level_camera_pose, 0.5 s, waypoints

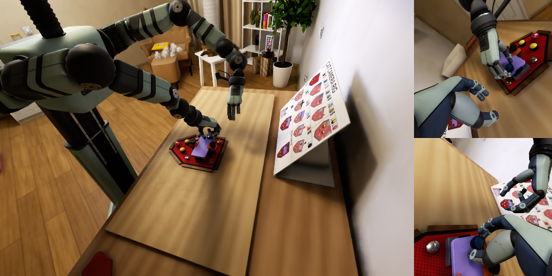R -49 524 605, 0 100 2, 93 0 36, 32, tips 13 17 104, 20 62 105, 5 62 105, -8 34 52. L 53 466 654, 0 100 1, 22 -1 98, 32, tips 13 -17 104, 20 -61 105, 5 -61 105, -8 -33 56. Base. Camera 590, -8 66 75, 99 11 0
R488631401500600502593500536032t500500500i500500500m500500500r500500500 L513617414500600501522499598032t500500500i500500500m500500500r500500500 B500500500

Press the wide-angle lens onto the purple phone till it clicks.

R488627401500600502593500536038t500497500i500503500m500502499r500500504 L513617414500600501522499598031
